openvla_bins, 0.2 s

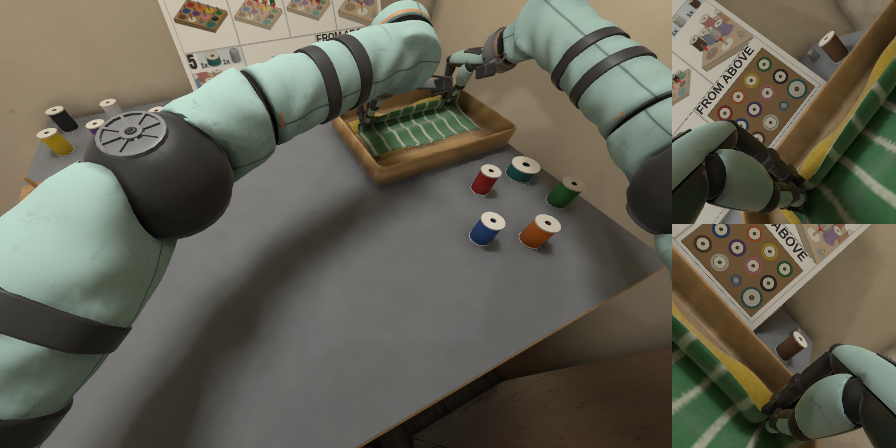R 235 -273 549, -7 46 89, -40 -83 40, 0, tips 10 34 105, 18 39 105, 4 43 107. L 60 -211 504, -4 45 89, 23 87 -43, 0, tips 13 -34 106, 19 -43 106, 3 -38 105. Base. Head 0 28. Camera 314, 0 -60 -80

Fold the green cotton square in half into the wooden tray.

128 128 130 128 128 128 0 128 128 128 128 128 128 128 128 128 128 128 129 128 128 128 2 128 128 128 128 128 128 128 128 128 128 128 128 128 128
